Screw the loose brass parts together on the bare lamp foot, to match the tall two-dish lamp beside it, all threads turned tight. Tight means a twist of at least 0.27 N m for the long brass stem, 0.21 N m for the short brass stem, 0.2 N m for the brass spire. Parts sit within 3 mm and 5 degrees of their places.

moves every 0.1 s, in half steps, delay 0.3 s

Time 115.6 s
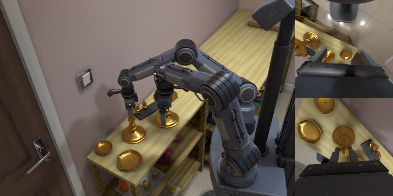C538 R460759541500600500490500600030e531666533 L506720492500600500475500403110e545639428

R503502498500500500512
hold
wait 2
R502502499
hold
R503498501500492500500
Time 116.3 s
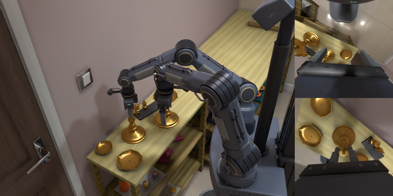C538 R460760541500600500493500600042e530666532 L506720492500600500475500403110e545639428

R503498501500454500500
R502498499500416500500
R500498500500398500500
R503498501500394500500
R503498501500392500500
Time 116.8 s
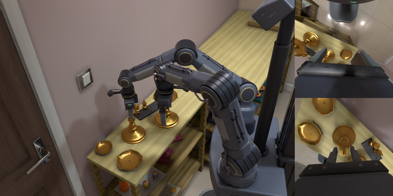C538 R460760541500600500470500595042e531666535 L506720492500600500475500403110e545639428

R502498499500390500500
R502498499500390500500
R503498501500394500500
R503498501500390500500
R502498499499392498500
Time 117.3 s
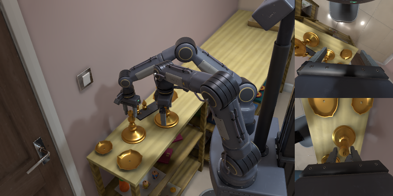C538 R460760541500600500404500528042e531667542 L506720492500600500475500403110e545639428

R502498499499392498500
R502498499500390500500
R502498499500390500500
R502498499500394500500
R502498499500392500500
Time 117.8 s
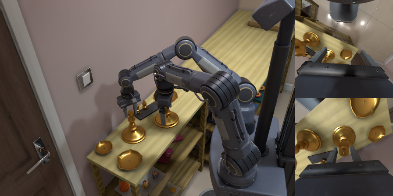C538 R460760541500600500425500434042e532669549 L506720492500600500475500403110e545639428

R502498499500392500500
R503498501500392500500
R502498499500392500500e500518529
R503500498500392500500
R502500499500394500500
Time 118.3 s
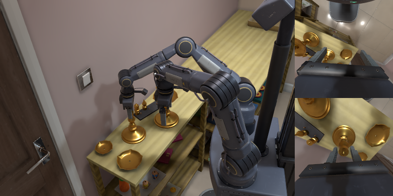C538 R460760541500600500515500401042e532672555 L506720492500600500475500403110e545639428

R502498499500394500500
R502496499500392500500
R503498501500392500500
R502498499500392500500
R502498499500390500500
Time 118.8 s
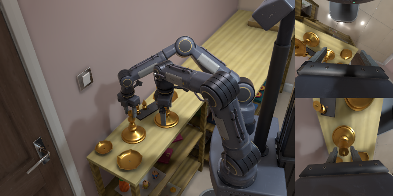C538 R460759541500600500591500458042e532675561 L506720492500600500475500403110e545639428

R502498499500390500500
R503498501500390500500
R502498499500392500500e499522520
R502498499500392500500
R502500499500394500500
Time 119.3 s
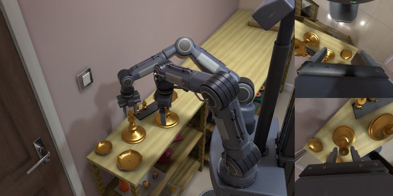C538 R460759541500600500589500545042e532678564 L506720492500600500475500403110e545639428

R502498499498392501500
R502498499500398500500
R502498499500438500500
R502498499500478500500
R502498499500496500500
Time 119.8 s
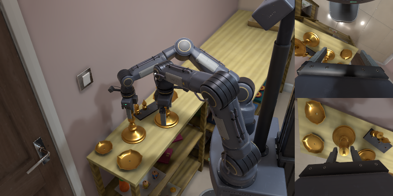C538 R460759541500600500510500600042e532683569 L506720492500600500475500403110e545639428

hold
R502498499500500500460
R502498499500500500460
R502498499500500500460
hold
R503498498500500500470
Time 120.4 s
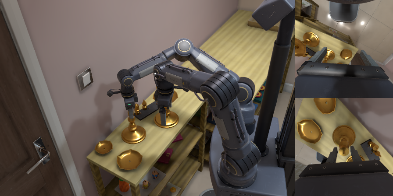C538 R460759541500600500481500598042e531684569 L506720492500600500475500403110e545639428

hold
R502498499500508500500
R503498498500544500500
R503498498500584500500
R503498498500604500500e499492491
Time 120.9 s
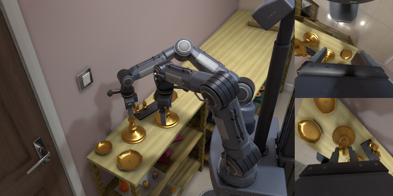C538 R460759541500600500482500598030e532684569 L506720492500600500475500403110e545639428

R503498498500608500500
R502498496500612500500
R502498496500608500500
R502500496500610500500
R502500496500610500500
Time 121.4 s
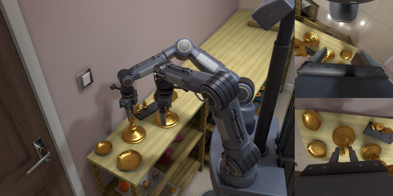C538 R460759541500600500558500581030e532681567 L506720492500600500475500403110e545639428

R501500497500608500500
R501500497500608500500
R501500497500608500500e497492485
R501500497500608500500
R501500497500608500500
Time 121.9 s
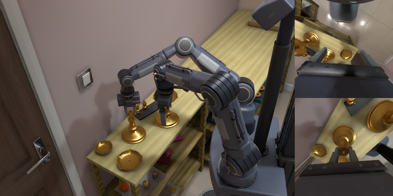C538 R460759541500600500600500494030e532676562 L506720492500600500475500403110e545639428

R502500499500610500500
R502500499500608500500
R502500499500608500500
R502500499500608500500
R502500499500610500500
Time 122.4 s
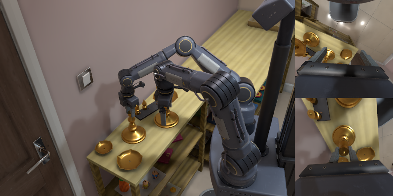C538 R460759541500600500549500413030e532672557 L506720492500600500475500403110e545639428

R502500499500608500500
R502500499499610498500e497496481
R502500499499608498500
R502500499500608500500
R503500498500608500500
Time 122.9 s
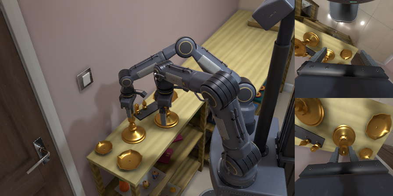C538 R460759541500600500462500408030e532670551 L506720492500600500475500403110e545639428

R503500498500608500500
R503500498500608500500
R503500498500608500500
R503500498500610500500
R503500498500610500500e496500479
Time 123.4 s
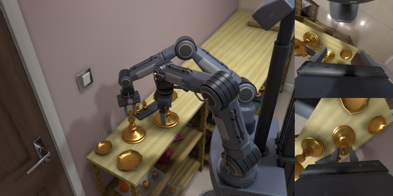C538 R460759541500600501402500482030e531667544 L506720492500600500475500403110e545639428

R503500498500608500500
R503500498500610500500
R503500498500610500500
R503500498500600500500
R503500498500564500500
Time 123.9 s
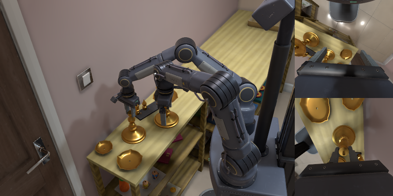C538 R460759541500600500440500580030e531666536 L506720492500600500475500403110e545639428

R503500498500524500500
hold
hold
R503500498500498500512
hold
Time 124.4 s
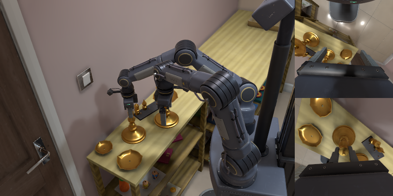C538 R460759541500600500494500600030e530666532 L506720492500600500475500403110e545639428

hold
hold
R501498502500492500500
R501498502500456500500
R502498499500416500500
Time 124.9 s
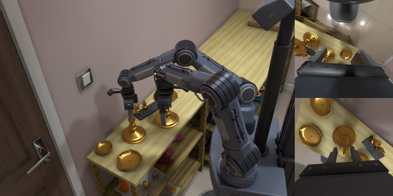C538 R460760541501600500494500600042e530666532 L506720492500600500475500403110e545639428

R502498499498394501500
R502498499498392501500
R503498501500390500500
R503498501500392500500
R502498499500392500500
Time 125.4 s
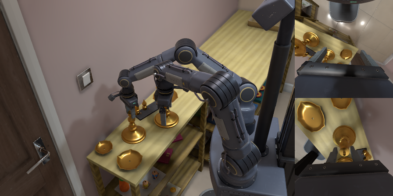C538 R460760541500600500430500571042e531666537 L506720492500600500475500403110e545639428

R503498501500392500500
R502498499500392500500
R502500499498390501500
R502500499498394501500
R503498501500392500500
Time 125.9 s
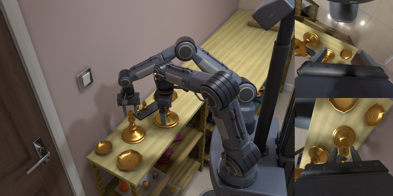C538 R460759541500600500401500489042e531667543 L506720492500600500475500403110e545639428

R502498499500390500500
R502498499500392500500
R502498499500392500500
R503500501500394500500
R502500499500392500500
